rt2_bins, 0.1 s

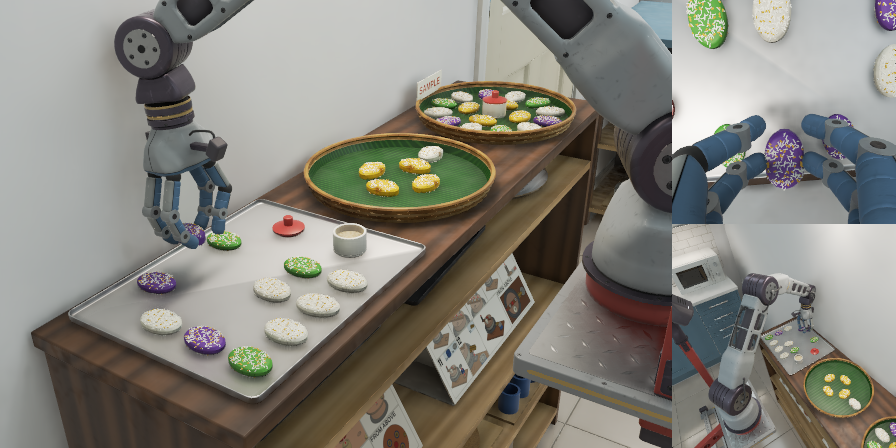R 814 271 67, -12 1 -99, 7 100 0, 29, tips 18 -22 147, 18 23 146, -18 23 146, -18 -23 147. Camera 139 914 544, 50 -73 -46, -83 -56 -3

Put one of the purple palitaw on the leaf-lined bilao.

0 128 123 130 128 128 122 196 128 128 128 128 128 128 128 128 128 128 128 128
